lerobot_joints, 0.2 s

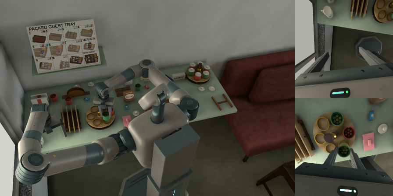R joints 88 2 -91 101 -92 89 -43, 482 114 110, 0 0 -100, -61 -79 0, 48. L joints 19 123 -15 128 119 -77 25, 345 494 290, 0 0 -100, 0 -100 0, 128. Torso joints 654. Base. Camera -576 509 1558, 54 -38 -75, -54 -84 4
{"right_j1.pos": 88.3, "right_j2.pos": 2.4, "right_j3.pos": -91.0, "right_j4.pos": 101.4, "right_j5.pos": -92.0, "right_j6.pos": 89.4, "right_j7.pos": -43.4, "right_grip.pos": 38, "left_j1.pos": 18.7, "left_j2.pos": 122.6, "left_j3.pos": -14.5, "left_j4.pos": 127.7, "left_j5.pos": 118.9, "left_j6.pos": -77.0, "left_j7.pos": 24.8, "left_grip.pos": 100, "t1.pos": 653.7, "forward.pos": 0.0, "left.pos": 0.0, "turn_left.pos": 0.0}

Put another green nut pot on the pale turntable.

{"right_j1.pos": 87.6, "right_j2.pos": 2.5, "right_j3.pos": -91.7, "right_j4.pos": 101.4, "right_j5.pos": -92.9, "right_j6.pos": 88.8, "right_j7.pos": -43.5, "right_grip.pos": 30, "left_j1.pos": 18.8, "left_j2.pos": 122.6, "left_j3.pos": -14.6, "left_j4.pos": 127.7, "left_j5.pos": 118.8, "left_j6.pos": -77.0, "left_j7.pos": 24.7, "left_grip.pos": 100, "t1.pos": 653.7, "forward.pos": 0.0, "left.pos": -0.1, "turn_left.pos": 0.0}
